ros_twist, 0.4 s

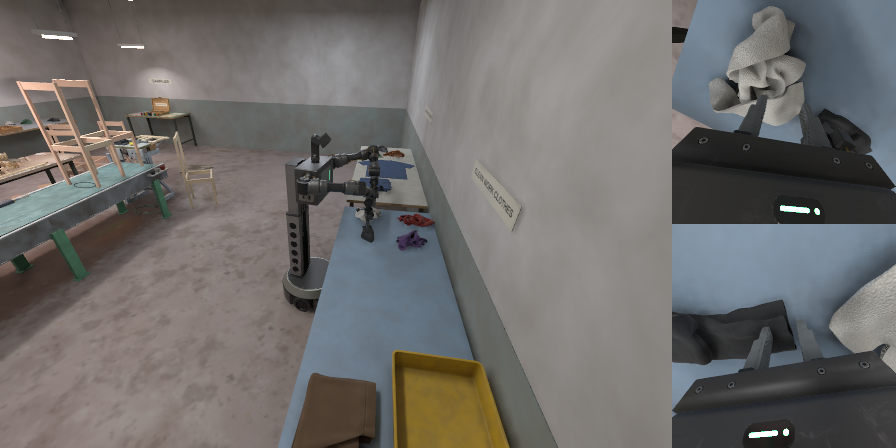R 465 79 16, 2 -6 -100, -34 94 -6, 35. L 465 233 140, 1 0 -100, 60 -80 1, 46. Base. Camera 811 -1887 1180, -26 82 -50, 95 31 2

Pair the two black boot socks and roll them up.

right_twist: {linear: {x: 0.000, y: -0.001, z: -0.005}, angular: {x: -0.02, y: -0.02, z: 0.00}}
right_gripper: {position: 0.029}
left_twist: {linear: {x: 0.000, y: 0.000, z: 0.000}, angular: {x: 0.00, y: 0.00, z: 0.00}}
left_gripper: {position: 0.046}
cmd_vel: {linear: {x: 0.000, y: 0.000}, angular: {z: 0.000}}
